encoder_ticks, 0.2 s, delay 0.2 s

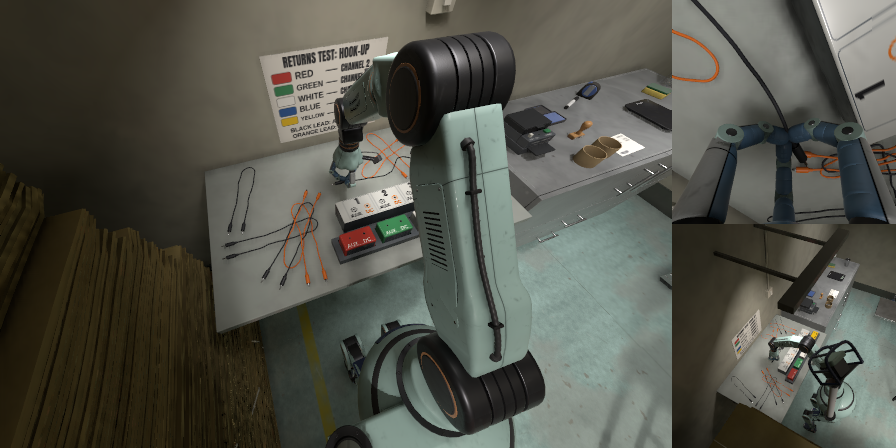R joints 2 33 88 1 50 -123, 541 -13 923, 1 1 -100, -51 86 0, 0, tips 0 -3 132, 9 8 132, -8 4 132. Torso joints 268. Base. Camera 39 189 1503, 51 -17 -85, -31 -95 0
2066,2429,3050,2057,2614,653,0,0,-3,132,9,8,132,-8,4,132,268,0,0,2048

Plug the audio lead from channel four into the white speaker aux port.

2096,2389,3056,2133,2647,734,0,0,7,125,-2,-1,122,4,-3,122,268,0,0,2048
